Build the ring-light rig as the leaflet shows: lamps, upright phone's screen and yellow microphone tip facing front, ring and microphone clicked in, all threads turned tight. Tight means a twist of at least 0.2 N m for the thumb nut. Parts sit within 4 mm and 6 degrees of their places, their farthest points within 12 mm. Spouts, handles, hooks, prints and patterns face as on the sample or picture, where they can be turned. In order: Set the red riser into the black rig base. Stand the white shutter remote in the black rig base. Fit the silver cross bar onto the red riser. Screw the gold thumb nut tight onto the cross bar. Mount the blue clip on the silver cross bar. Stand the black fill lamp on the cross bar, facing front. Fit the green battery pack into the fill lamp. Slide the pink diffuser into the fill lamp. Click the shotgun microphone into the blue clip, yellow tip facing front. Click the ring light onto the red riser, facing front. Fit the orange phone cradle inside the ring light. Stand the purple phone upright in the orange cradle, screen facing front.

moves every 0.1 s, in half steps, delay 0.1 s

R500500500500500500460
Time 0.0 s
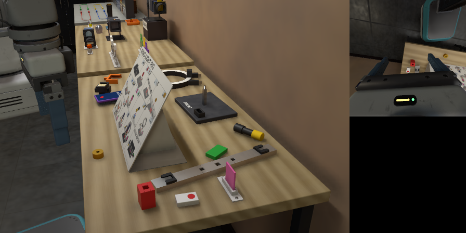C526 R452562372500600501450499587110e416436424

R509510507500502502460
R524526516499504506460
R540548529498504510460
R555566539498506512464
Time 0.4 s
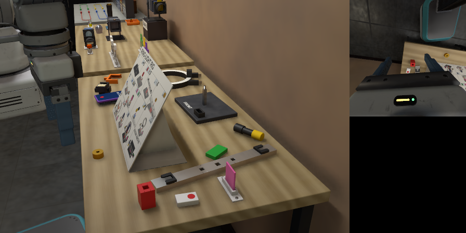C526 R457568375496600500452498588082e421438422

R562574546498508514500
R565576549496510514500
R565578549494510513500
R563578548494510511500
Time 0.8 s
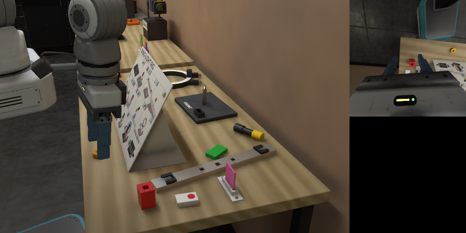C526 R469583385486599498458496591055e438448420

R561578548492508511500
R561576548490508511500
R554568545491508509500
R541554537493506507500
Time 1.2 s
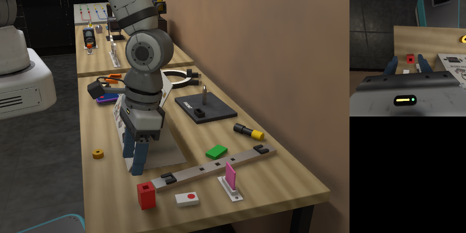C526 R482599394477597492464499593055e455461422

R525532522495504503500
R511514510
hold
hold
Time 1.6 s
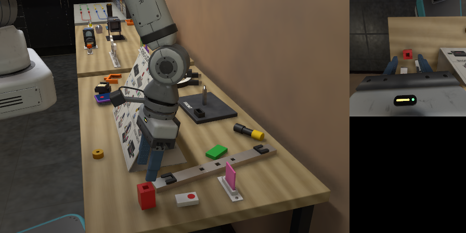C526 R485603397476597491465500594055e460465423

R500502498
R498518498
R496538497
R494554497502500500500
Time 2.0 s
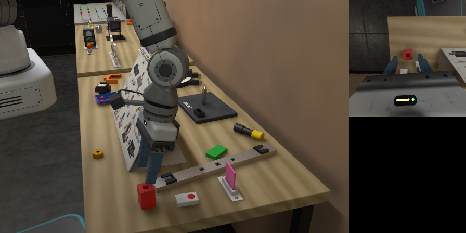C526 R484607397476597491465500594055e462468422

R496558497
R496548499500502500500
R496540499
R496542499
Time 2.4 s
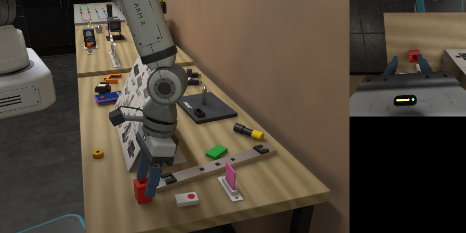C526 R484612397476597493466498594055e464472420

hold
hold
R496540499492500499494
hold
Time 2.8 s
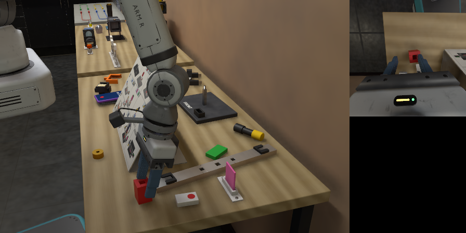C526 R484613397475597496465495594055e464473419

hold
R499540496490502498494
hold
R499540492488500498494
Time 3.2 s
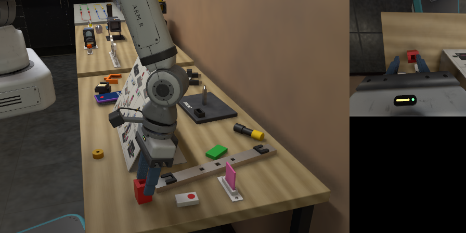C526 R484613398475597497466494594046e464473419

hold
R502540488488502498494
hold
R502540484488502498494
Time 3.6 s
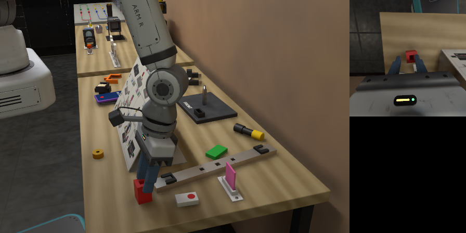C526 R483613399475597497465494594038e464473420

hold
R495540491490500500494
hold
R495542491492500499494
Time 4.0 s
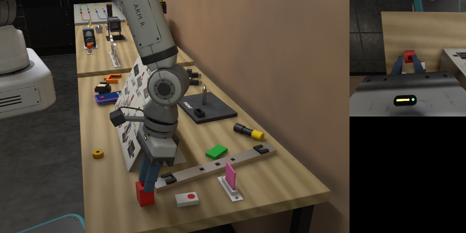C526 R484612398475597495466496594028e464473420

hold
R505504497500500500500
hold
R503504496
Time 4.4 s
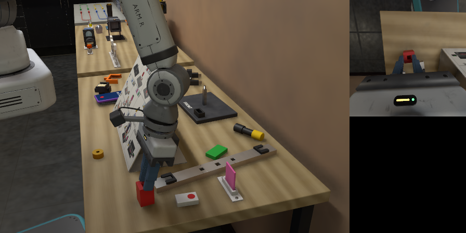C526 R485612398475597498466493594022e463472420

R496504501496500499503
hold
R498502500498500502500
R498496500494500501500
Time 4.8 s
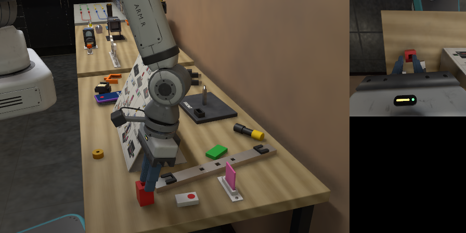C526 R485612398475597496466495594025e464472420

R498488500492500501531
R500484498492500499500
R500486498494500499500
R500494500
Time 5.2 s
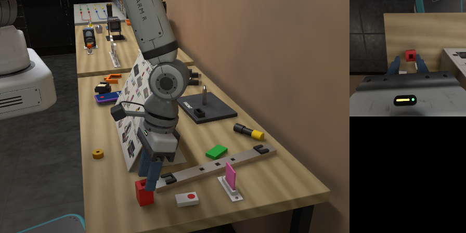C526 R485610398475597491466500594052e463470422

hold
hold
R498502502
R493516507500498500500
R488532512500496500500
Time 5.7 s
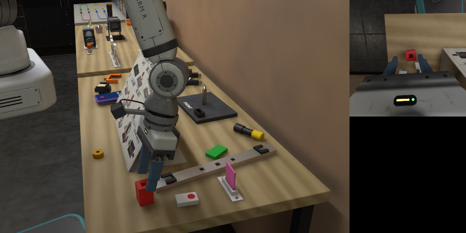C526 R484610398475596491466500594056e463470422

R488540510
R493538503
R498524500
hold
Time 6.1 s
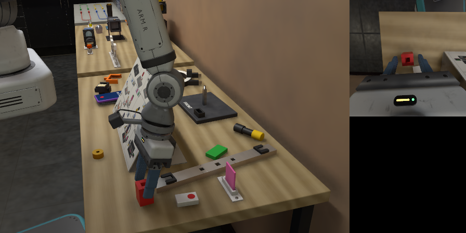C526 R482617399475596490464500593056e466475421

hold
hold
R500500500500500500494
hold
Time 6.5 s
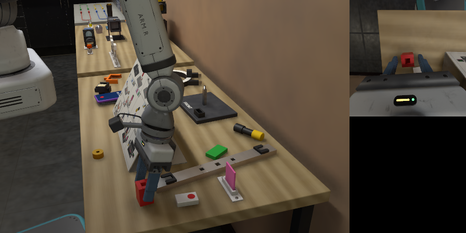C526 R483618399475596490464500593054e466475421

hold
R500500500500500500494
hold
R500500500500500500494
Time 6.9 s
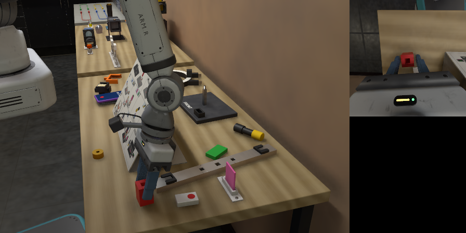C526 R483618399475596490464500593044e466475421

hold
R500500500500500500494
hold
R500500500500500500494
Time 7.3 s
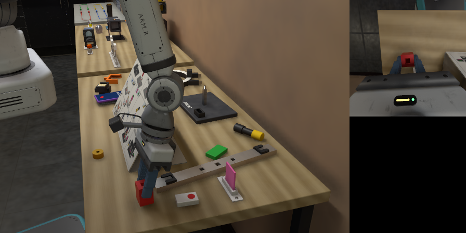C526 R483618399475596490464500593032e466475421

hold
R500500500500500500494
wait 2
R500482500
R502460500
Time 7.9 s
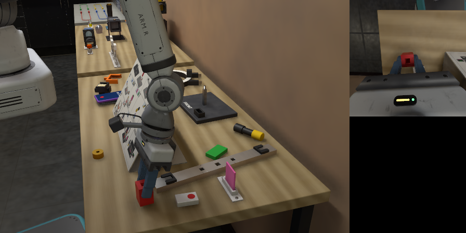C526 R483617399475596490464500593031e466474421

R519440505501504504500
R538436514505510509500
R567442527506516511500
R585454542506518511500
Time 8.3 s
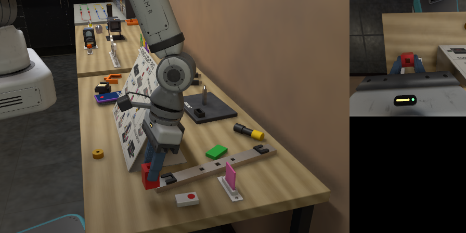C526 R490604402470595494470496595031e464469426

R590464559506516511500
R584474572507512509500
R569478586
R558478596
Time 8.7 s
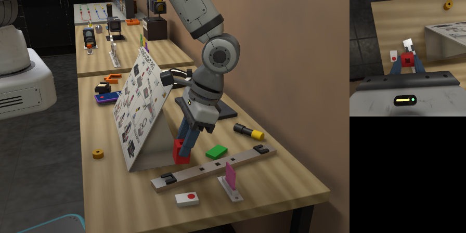C526 R507598416464593501479491597031e471473435

R544478604498498500500
R534480607498496500500
R525482609498496498500
R523482611498494498500
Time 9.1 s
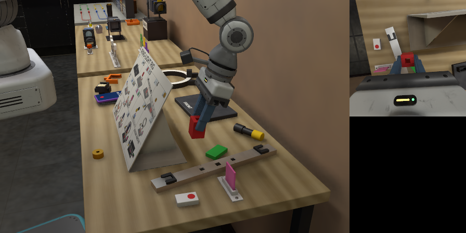C526 R515594438464593498477493597031e473471448

R521480611496494497500
R519482612498496498500
R517482612498496498500
R517482612500496498500
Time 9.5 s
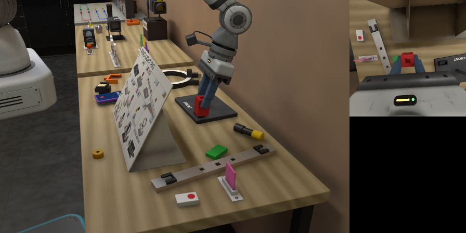C526 R519590461466594495473495596031e473470463

R517482612500496498500
R515484612501496496500
R512486613499496496500
R512488613499496496500
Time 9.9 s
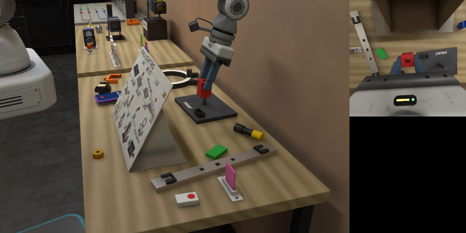C526 R522587485468595493470497595031e472470476

R512492613501496494500
R512496613501496494500
R510504613499496494500
R509516609499496494500
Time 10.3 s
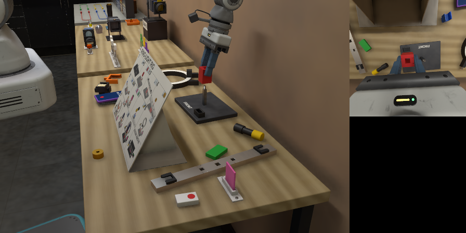C526 R525586508472596492467499594031e471474489

R508532580499496494500
R505538547
R501528520
hold
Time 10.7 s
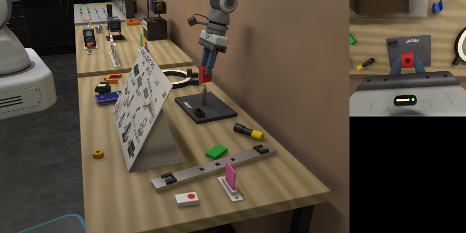C526 R526593520475596490465500594031e472481496

hold
hold
hold
hold
R500508498
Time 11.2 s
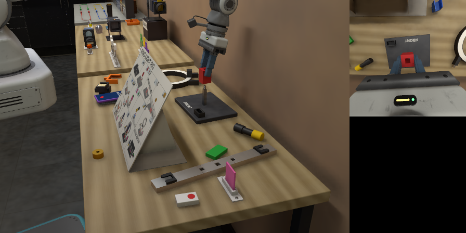C526 R526593520475596491465500594031e472481496

R499516496
R499522496
R500522498
R500522500
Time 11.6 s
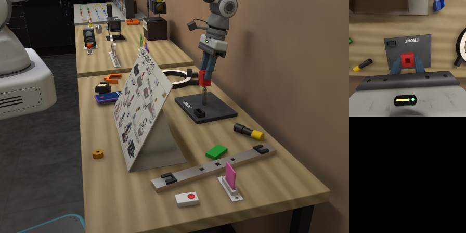C526 R525597520475596491465500594031e473483497

R500522500
R498530500
R500540500
R500548500
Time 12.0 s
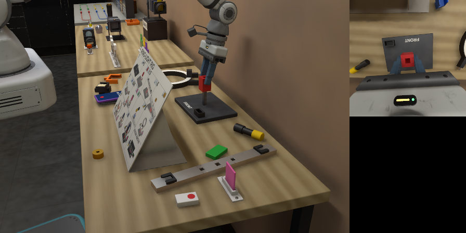C526 R525602520475596491465500594031e475487497

R500550500
R500546500
R500542500
R500524500
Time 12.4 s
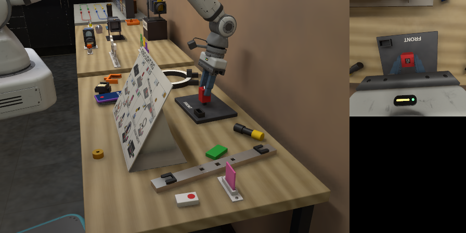C526 R525612520475596491465500594031e477494498

R498508500
hold
hold
R500504500500498500514
hold
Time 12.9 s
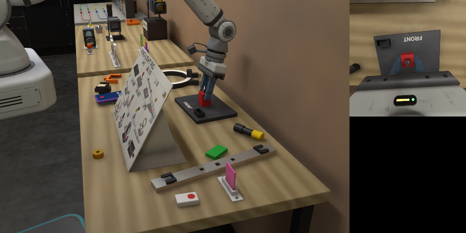C526 R525614520475596491465500594031e477495498

hold
hold
hold
hold
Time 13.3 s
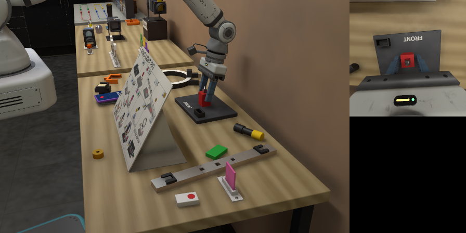C526 R525615520475596490464500593045e477495499

hold
hold
R504478501
R510456504500500500508
R515432504
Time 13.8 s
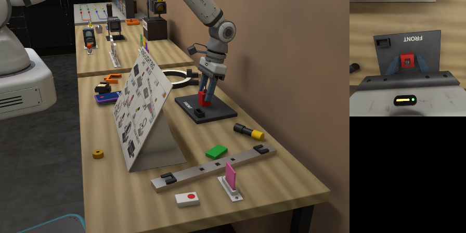C526 R526612520475596490464500593045e477493498

R518420499502502498500
R509418469504504501500
R496430433504504503500
R487456401499504506500
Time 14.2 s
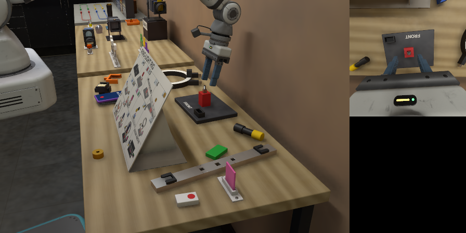C526 R528597516475597493466498594053e474482492

R485482388496504510500
R484502382494504513500
R484510382494504515500
R484516382494502513500
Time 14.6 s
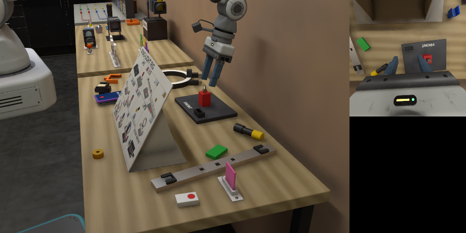C526 R526593494468594491469498595053e476478480

R484518382494502511500
R484520384496504512500
R484520384496504512500
R484520384496504510500
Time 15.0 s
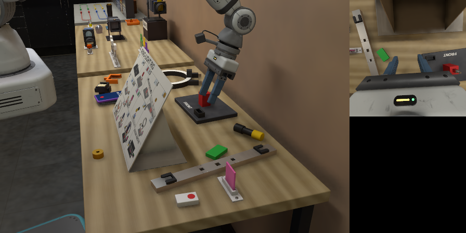C526 R522597469460591490471498596053e479480468

R484520384494502509500
R482520386496502510500
R482522386497504508500
R482520384497504506500
